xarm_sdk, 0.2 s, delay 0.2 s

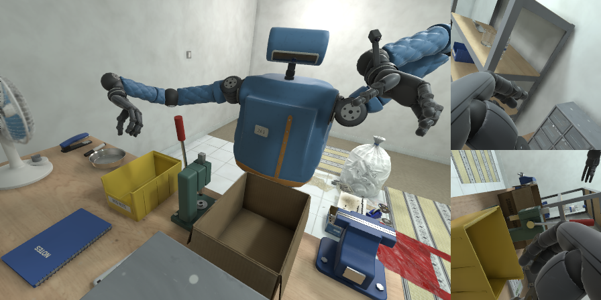R 510 -439 1101, 53 26 -81, -24 96 15, 41, tips 16 18 123, 26 76 125, 6 75 124, -15 76 121. L 433 304 1331, 86 -26 -45, -29 -96 0, 96, tips 17 13 122, 29 -106 124, 6 -107 125, -18 -107 121. Camera 954 227 1426, -78 -43 -46, -51 86 7
right.set_servo_cartesian([509.5, -438.5, 1100.6, 169.8, 35.0, -171.6])
right.set_gripper_position(367)
right.move_thumb(16.3, 17.7, 123.4)
right.move_index(26.2, 75.9, 124.9)
right.move_middle(5.6, 75.5, 124.1)
right.move_ring(-15.2, 76.3, 121.3)
left.set_servo_cartesian([433.3, 304.2, 1330.9, 179.9, -63.5, -16.6])
left.set_gripper_position(850)
left.move_thumb(16.8, 12.6, 122.0)
left.move_index(29.1, -105.9, 123.5)
left.move_middle(5.6, -106.9, 124.6)
left.move_ring(-18.0, -107.0, 121.0)

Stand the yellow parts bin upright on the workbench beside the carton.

right.set_servo_cartesian([510.3, -452.1, 1104.9, 169.9, 34.9, -171.5])
right.set_gripper_position(371)
right.move_thumb(16.4, 17.8, 123.4)
right.move_index(26.2, 76.0, 124.9)
right.move_ring(-15.7, 76.3, 121.3)
left.set_servo_cartesian([433.1, 304.1, 1331.0, 179.9, -63.6, -16.6])
